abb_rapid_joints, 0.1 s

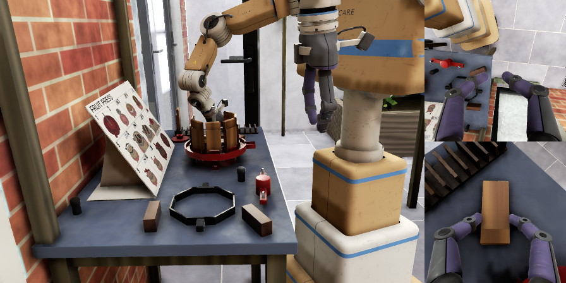R joints 75 37 -131 74 -72 10 13, 220 -464 15, -52 -24 -82, -43 90 0, 40, tips 0 -29 145, 0 28 146. L joints 129 36 -124 124 -62 25 70, 310 246 275, -9 -6 -99, 23 97 -8, 22, tips 0 19 146, 0 -19 146. Torso joints 591. Base. Camera 651 739 441, -27 -91 -32, -95 31 -5
T_ROB_R: MoveAbsJ [75.4,37.0,-131.4,73.6,-72.2,10.0,13.2], vmax, fine, tool0;
T_ROB_R: g_MoveTo 40.5;
T_ROB_R: Set_thumb [0.0,-28.6,145.3];
T_ROB_R: Set_index [0.0,28.5,146.0];
T_ROB_L: MoveAbsJ [128.5,36.2,-124.2,123.9,-62.1,25.1,70.3], vmax, fine, tool0;
T_ROB_L: g_MoveTo 21.8;
T_ROB_L: Set_thumb [0.0,19.2,145.9];
T_ROB_L: Set_index [0.0,-19.2,146.3];
Set_torso [590.8];
Set_base [0.0,0.0,0.0];

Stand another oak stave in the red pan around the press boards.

T_ROB_R: MoveAbsJ [76.1,37.5,-131.2,74.7,-72.6,9.7,13.5], vmax, fine, tool0;
T_ROB_R: g_MoveTo 25.5;
T_ROB_R: Set_thumb [0.0,-13.2,141.3];
T_ROB_R: Set_index [0.0,5.5,139.0];
T_ROB_L: MoveAbsJ [128.6,36.2,-124.2,124.0,-62.1,25.1,70.3], vmax, fine, tool0;
T_ROB_L: g_MoveTo 21.9;
T_ROB_L: Set_index [0.0,-19.8,146.2];
